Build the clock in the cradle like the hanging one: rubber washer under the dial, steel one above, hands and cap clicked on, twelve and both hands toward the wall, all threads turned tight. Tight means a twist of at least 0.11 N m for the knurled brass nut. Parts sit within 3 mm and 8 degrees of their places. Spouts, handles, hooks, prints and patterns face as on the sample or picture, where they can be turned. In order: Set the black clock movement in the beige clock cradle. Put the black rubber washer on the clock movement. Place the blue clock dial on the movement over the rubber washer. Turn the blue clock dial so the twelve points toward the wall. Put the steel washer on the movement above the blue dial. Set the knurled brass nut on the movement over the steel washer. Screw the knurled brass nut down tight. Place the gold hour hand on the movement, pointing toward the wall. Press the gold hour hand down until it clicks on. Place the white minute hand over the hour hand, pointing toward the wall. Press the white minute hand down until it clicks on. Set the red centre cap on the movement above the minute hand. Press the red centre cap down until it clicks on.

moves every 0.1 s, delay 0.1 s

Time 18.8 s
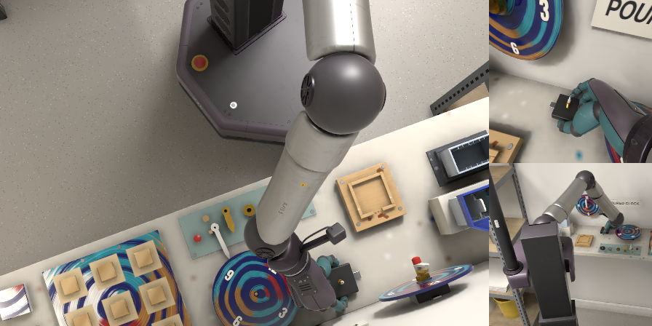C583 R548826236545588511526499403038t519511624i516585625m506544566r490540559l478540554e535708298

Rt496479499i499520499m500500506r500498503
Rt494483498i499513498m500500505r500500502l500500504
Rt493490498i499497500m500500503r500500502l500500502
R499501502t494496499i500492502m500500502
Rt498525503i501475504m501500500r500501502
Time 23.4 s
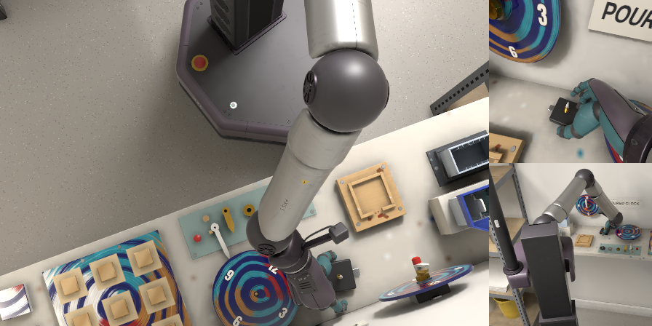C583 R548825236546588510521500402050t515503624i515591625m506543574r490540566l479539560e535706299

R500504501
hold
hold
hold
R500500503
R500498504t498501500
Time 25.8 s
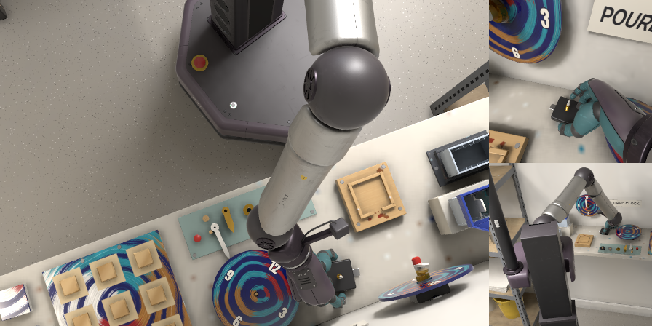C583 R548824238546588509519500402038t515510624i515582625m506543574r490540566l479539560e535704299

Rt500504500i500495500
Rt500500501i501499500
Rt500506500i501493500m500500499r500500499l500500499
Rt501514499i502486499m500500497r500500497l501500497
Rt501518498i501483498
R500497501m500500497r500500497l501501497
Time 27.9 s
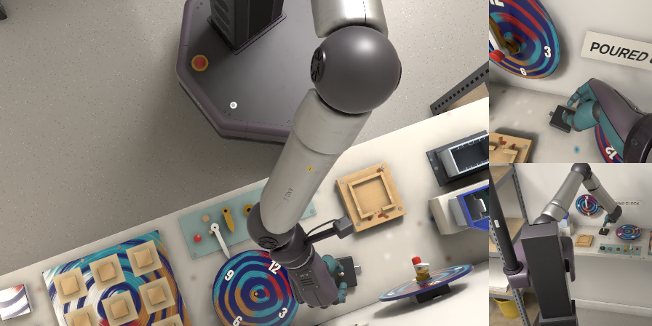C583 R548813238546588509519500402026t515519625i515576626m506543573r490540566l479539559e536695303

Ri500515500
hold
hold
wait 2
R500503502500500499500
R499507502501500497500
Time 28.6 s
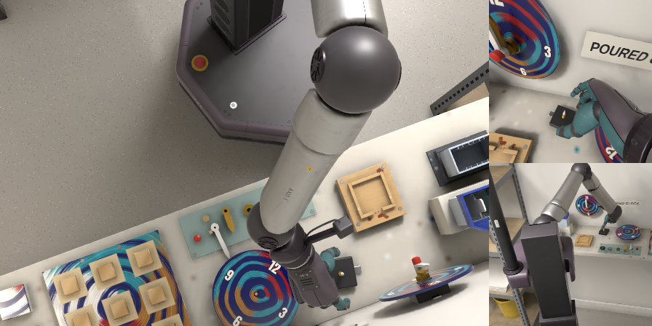C583 R548813238546588509519500402050t515502625i515591626m506543574r490540566l479539559e536695302

R498516503502499493500
R498522504502498490500
R499525504502498489500
R500524504502498491500
R502519503
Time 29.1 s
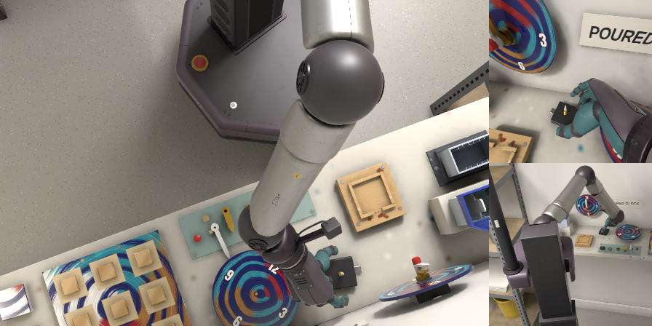C583 R548820239555583512521500402050t515502625i515591626m506543574r490540566l479539559e531705299

R503514503
hold
hold
hold
hold
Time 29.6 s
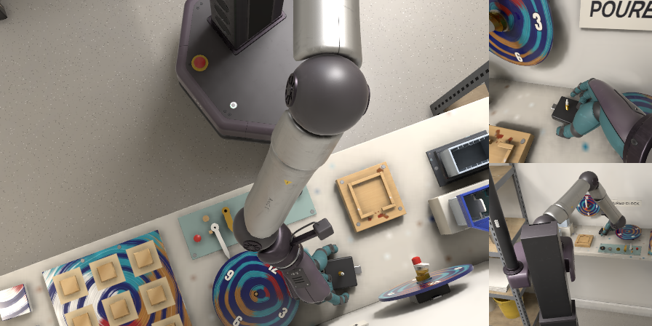C583 R548825240557581513522500402048t515503625i515589626m506543574r490540566l479539559e530709298

Rt500503500i500497500
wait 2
Rt500503500i500497500
hold
Rt500503500i500497500
Rt500503500i500497500
Ri500497500
Rt500502500i500497500
Rt500502500i500497500
Rt500503500i500496500
Ri500496500
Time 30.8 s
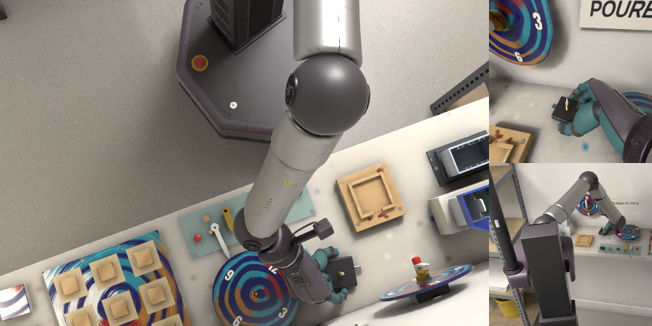C583 R548825240557581513522500402038t515510625i515581626m506543574r490540566l479539559e530709298

Rt500503500i500495500
Rt500502499i500496499
Rt500509499i501491498m500500498r500501498l500501499
Rt501516498i502485497m500500497r500500497l501500497
R500498501t501518498i501484497m500500497r500500497l501500497
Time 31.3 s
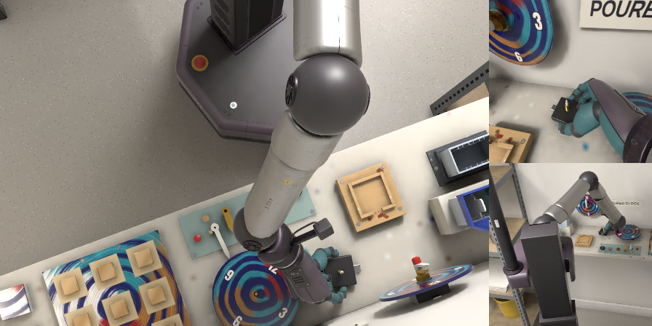C583 R548825240557581513522500402034t515511624i516577625m506543572r490540564l479539558e530709298

R500495501t501519498i501483498m500500497r500500497l501500497
R500491501i501482497m500500497r500500497
R500486501i502482497m500500497r500500497l500500498
R500481501m500500497r500500497l500500498
R500475501
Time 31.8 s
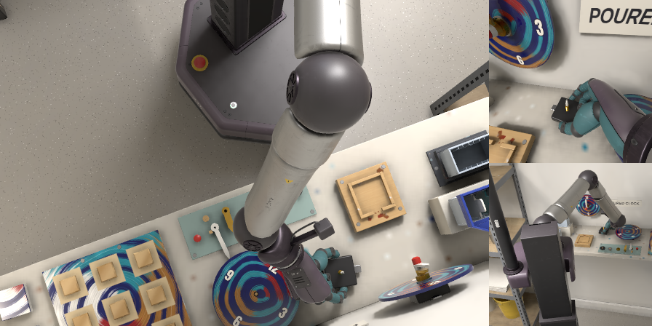C583 R548822240557581513522500402034t515512624i515577625m506543568r490540560l479539554e530707299

R500474501m500500497r500501497l500501498
R500477501
R500484502
R500491501m500501498r499501499l500501499
hold
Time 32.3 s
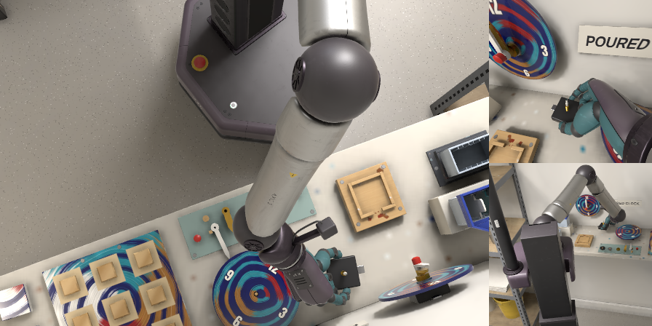C583 R548814240557581513522500402034t515512624i515577625m506544564r490541557l479541552e531699301

hold
Rr500502499l500501499
hold
R500499502500501499500
R502499506500505499500
R504498512500511500500
R507497520499519500500
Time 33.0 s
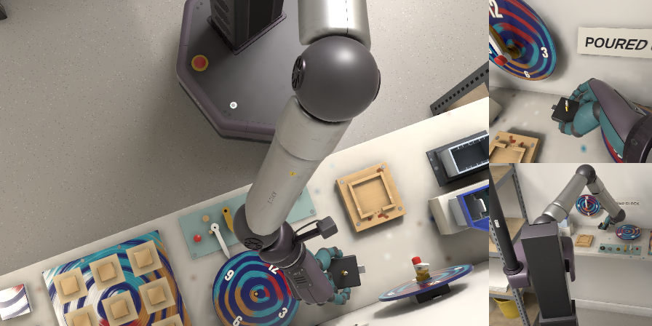C583 R549813240558581510517500402034t515512624i515577625m506545563r490543556l478542551e531698301

R510496528499526500500
R512496534500531500500
R513497536500533500500
R512498537501533501500
R512498536500534501500e554489514
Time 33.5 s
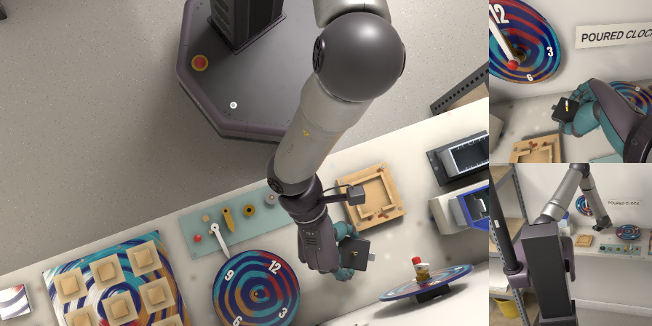C583 R554812251558581486478499402034t515512624i515577625m506545563r490543556l478542551e540688306

R512498536500534501500e560492517
R512498535500534500500e563496520
R512499535500534500500e562498523
R512499534499534500500e562499527
R513500534499535500500e560500530
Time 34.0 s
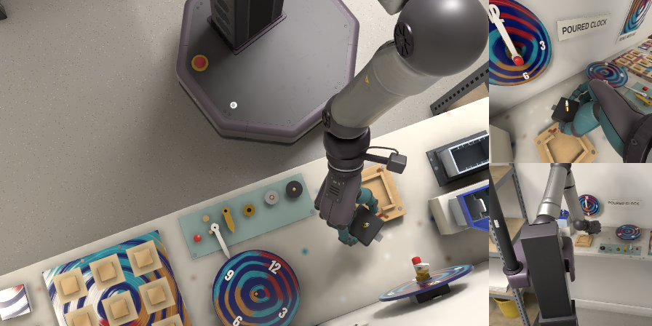C583 R559812264545581462436500423034t515512624i515577625m506545563r490543556l478542551e564686313

R514501534499535500500
R514502533499534500500
R513504530500531500500
R510506522500522500500
R506507512
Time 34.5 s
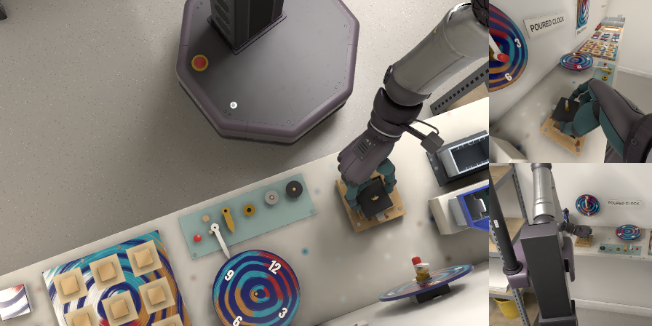C583 R563813276524581446410499457034t515512624i515577625m506545563r490543556l478542551e583687324

R502507504
hold
R499503500
hold
R499501500
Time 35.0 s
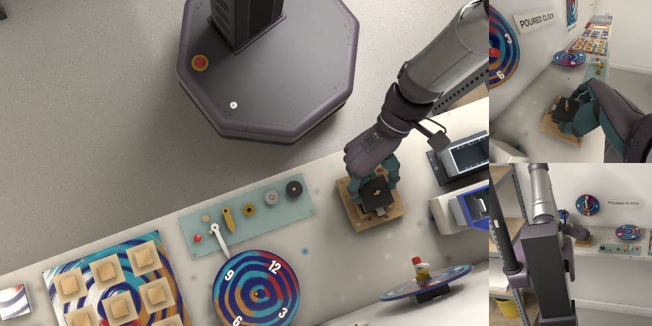C583 R564815277522581445408499461034t515512624i515577625m506545563r490543556l478542551e584689324

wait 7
R499500500
hold
hold
R499500500500501500500
R499501499
R499504499
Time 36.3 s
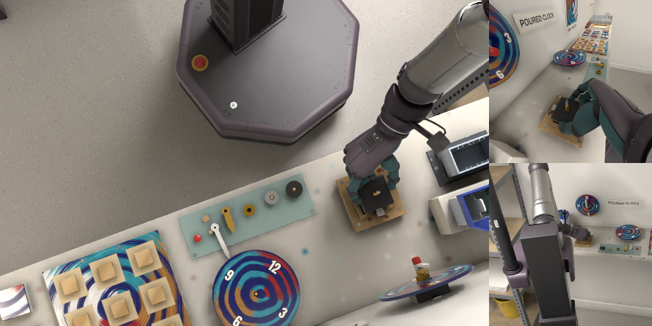C583 R564816277522581445408499461034t515512624i515577625m506545563r490543556l478542551e584689324

R499507500
R499509500
R499509501
hold
hold
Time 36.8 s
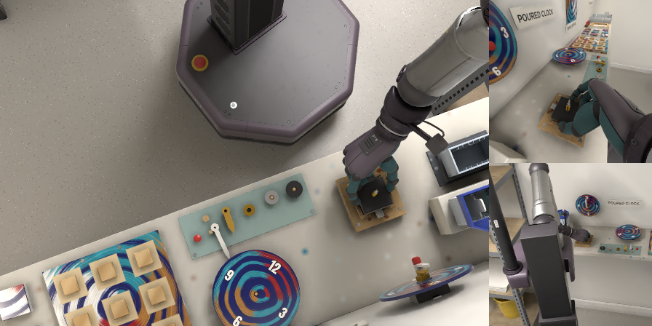C583 R564818276522581445408499462034t515512624i515577625m506545563r490543556l478542551e585692323

hold
hold
hold
R498501501
hold
hold
hold
hold
R499501501
Rt499519498m500501500
hold
hold
hold
R498501502
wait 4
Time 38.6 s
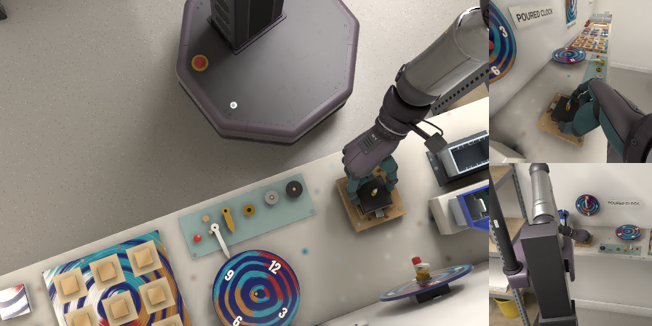C583 R564819277522581445408499461035t516512624i515577625m506545563r490543556l478542551e585692323

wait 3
R498498501
R498495501
R499493501
R499492500
R499493501
R499495501
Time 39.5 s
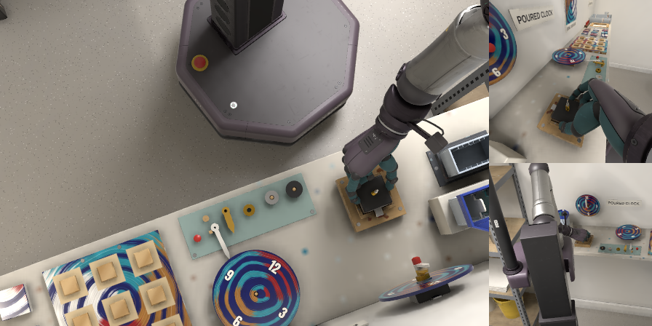C583 R564817277522581445408499462035t514512624i515577625m506545563r490543556l478542551e585690324

R499497501
hold
R499498500
hold
hold
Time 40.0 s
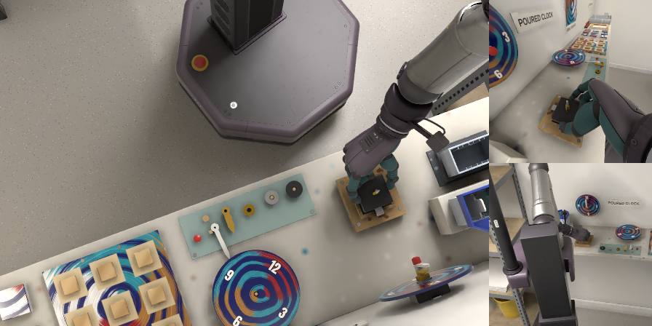C583 R564816277522581445408499461035t514512624i515577625m506545563r490543556l478542551e584689324

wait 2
R499500500
R500501499
R500503499500501500500
R500505499
R499507499
R499508500t502519497
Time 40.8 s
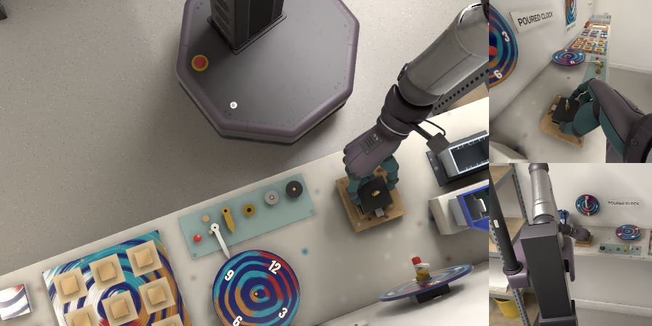C583 R564817277521581445407499462035t514512624i515577625m506545563r490543556l478542551e585691323

R499506500
hold
hold
hold
Rt502514499i502487498
Rt501505500i501495500
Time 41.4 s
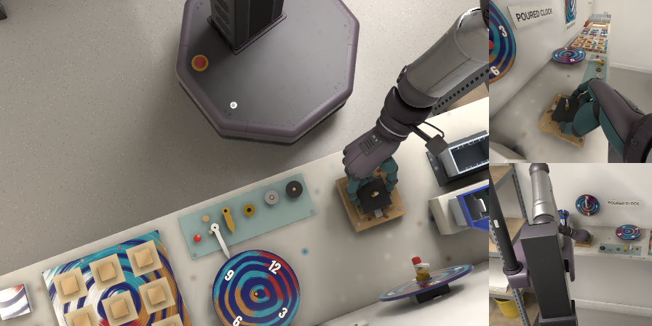C583 R564819276521581445407499462035t514512624i515577625m506545563r490543556l478542551e585692323

Rt500499500i500501500
Rt500497500i500503500
Rt500495500i500505500
Rt500493500i500509500m500499505r500498503l500498504
Rt501497500i500507500m500498507r500499503l500499503
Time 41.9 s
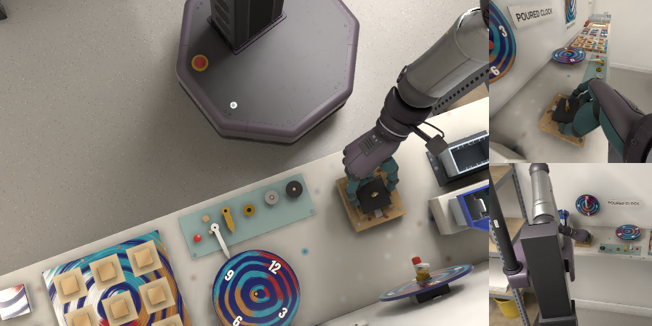C583 R564819276521581445407499462042t514507624i515582625m506545563r490543556l478542551e585692323

Rt501500500i500503500m500498507r500498506l501498506
Rm500500506r500499504l501499503
R498497502m500500504l500500503
R498493503r500500502l500500502
R497485506m500500501r500500502
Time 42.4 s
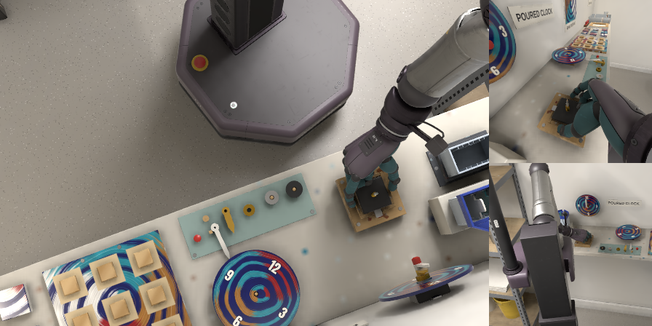C583 R564818277521581445407499462045t515506624i515587626m506543573r490541562l478540557e585692323

R496478509m500500501r500500502l501500502
R495473511r500500502
R494472512l501500501
R495478509
R496485507
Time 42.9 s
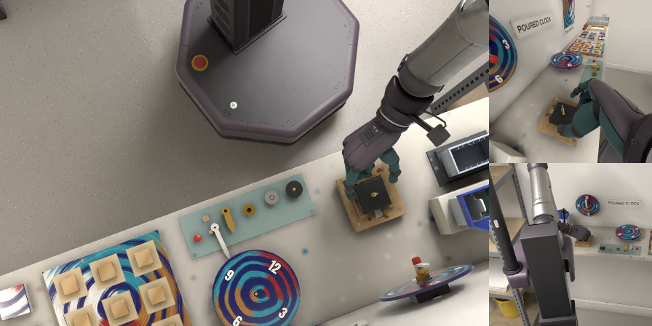C583 R562810280521581445407499462045t515506624i515587626m506543574r490541565l479540559e583682327

R498492504
R499495502
R499497501
hold
hold
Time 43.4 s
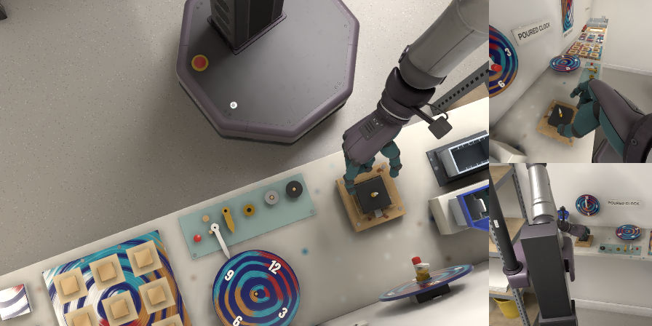C583 R562807281521581445407499462045t515506624i515587626m506543574r490541565l479539559e582680329

hold
hold
hold
R499499501
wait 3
R497500499
R494501498501499500500
R491503497502497501500e489501490
R487505496503496501500e483501485
